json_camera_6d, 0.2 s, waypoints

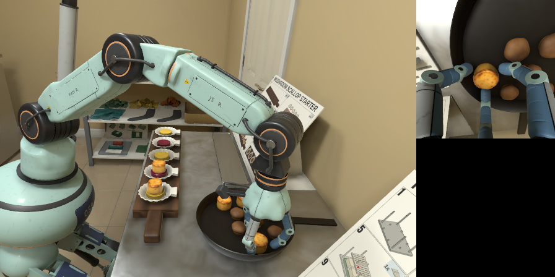R 111 222 587, -6 91 42, 61 -30 74, 48, tips 0 -32 147, 28 16 147, -28 16 147. Base. Camera 466, 7 -91 -42
{"arm": {"position": [0.111, 0.222, 0.587], "rotation": [-0.792, -0.300, 0.531, 0.607, -0.298, 0.737], "gripper": 0.048, "thumb": [0.000, -0.032, 0.147], "index": [0.028, 0.016, 0.147], "middle": [-0.028, 0.016, 0.147]}, "base": [0.000, 0.000, 0.000]}

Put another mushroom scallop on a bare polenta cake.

{"arm": {"position": [0.111, 0.222, 0.586], "rotation": [-0.792, -0.300, 0.531, 0.607, -0.298, 0.737], "gripper": 0.024, "thumb": [0.000, -0.020, 0.147], "index": [0.017, 0.009, 0.147], "middle": [-0.018, 0.010, 0.147]}, "base": [0.000, 0.000, 0.000]}
